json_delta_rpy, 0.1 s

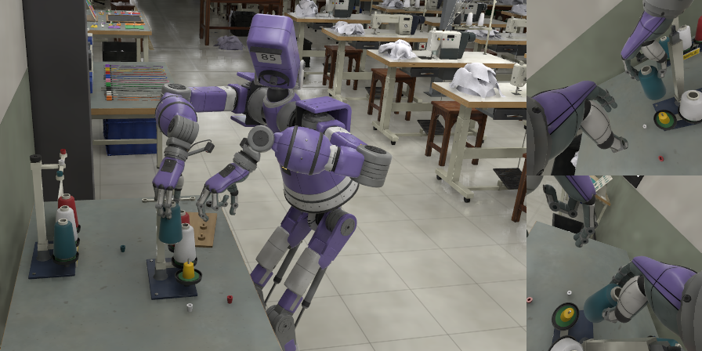R 549 196 263, 1 0 -100, 77 64 0, 43, tips 15 16 124, 24 74 125, 7 74 125, -10 42 56. L 471 321 292, 1 0 -100, -100 6 -1, 63, tips 15 -7 124, 23 -85 125, 6 -86 125, -10 -40 66. Base. Camera 1189 1596 985, -52 -77 -37, -84 53 6

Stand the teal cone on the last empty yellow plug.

{"right": {"position": {"x": -6.1, "y": 1.8, "z": -9.5}, "rotation": {"roll": 0.3, "pitch": 0.3, "yaw": 0.5}, "grip": 0.29}}
